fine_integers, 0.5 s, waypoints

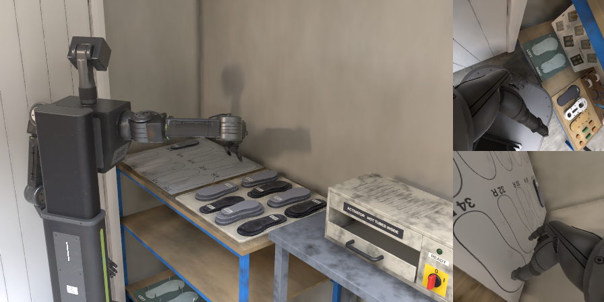R 538 -410 907, 36 -24 -90, 57 82 1, 47, tips 13 -1 105, 13 80 106, 6 37 62, -9 34 55, -18 33 50. L 155 10 471, -3 -88 -48, -53 -39 75, 81, tips 13 10 103, 18 -89 104, 3 -90 105, -10 -90 102, -24 -88 86. Base. Camera -1619 -1104 1804, 88 30 -36, 32 -95 0
53801,-40968,90738,8141,25822,-1741,4657,1288,-108,10466,1292,7953,10559,558,3666,6212,-859,3401,5544,-1800,3281,4989,15475,1040,47052,20012,-5940,3113,8060,1272,1036,10330,1772,-8905,10425,338,-8954,10525,-1049,-9012,10210,-2361,-8790,8572,0,0,0

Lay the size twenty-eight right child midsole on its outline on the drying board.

45079,-55299,90706,8779,26615,-1524,4625,1286,-102,10468,1295,7968,10557,559,3666,6221,-863,3403,5514,-1783,3286,5020,15475,1048,47044,20002,-5938,3120,8060,1260,1035,10330,1775,-8904,10425,338,-8954,10525,-1056,-9011,10210,-2368,-8788,8574,-4,3,1
